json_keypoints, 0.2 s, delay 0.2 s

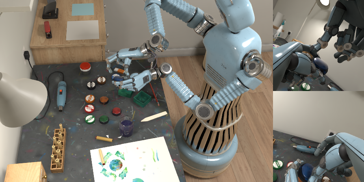R 609 -191 242, 21 14 -97, 69 -72 5, 66, tips 16 48 128, 26 130 128, 7 130 127, -9 64 72, -21 61 63. L 611 -194 180, 57 -76 -31, -82 -52 -23, 23, tips 17 -73 126, 27 -132 128, 6 -94 123, -10 -65 58, -22 -62 51. Camera 1113 693 1216, -38 -56 -74, -84 53 4
{"right": {"points": [583.1, -207.8, 358.1, 578.9, -160.5, 239.8, 638.2, -222.2, 244.1], "thumb": [15.7, 47.8, 127.7], "index": [25.9, 130.0, 127.5], "middle": [7.1, 130.1, 126.9], "ring": [-9.4, 63.5, 71.5], "little": [-20.7, 61.0, 62.5]}, "left": {"points": [542.1, -103.1, 217.4, 593.0, -205.6, 175.2, 628.7, -182.8, 185.3], "thumb": [16.7, -73.3, 126.4], "index": [26.6, -132.4, 127.5], "middle": [5.6, -94.0, 122.9], "ring": [-9.9, -64.6, 57.7], "little": [-21.8, -62.3, 50.9]}}

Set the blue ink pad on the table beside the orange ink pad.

{"right": {"points": [590.8, -199.3, 330.9, 584.4, -155.8, 211.3, 644.8, -216.4, 216.8], "thumb": [15.8, 48.4, 127.5], "middle": [7.1, 130.3, 126.9], "ring": [-9.6, 63.5, 70.9], "little": [-19.9, 61.1, 62.7]}, "left": {"points": [542.2, -102.9, 217.3, 599.4, -201.4, 176.9, 622.5, -186.6, 183.5], "thumb": [19.7, -90.0, 121.5], "index": [23.2, -98.4, 121.6], "middle": [5.6, -94.1, 123.0], "ring": [-10.3, -65.0, 57.6], "little": [-21.1, -62.2, 50.7]}}
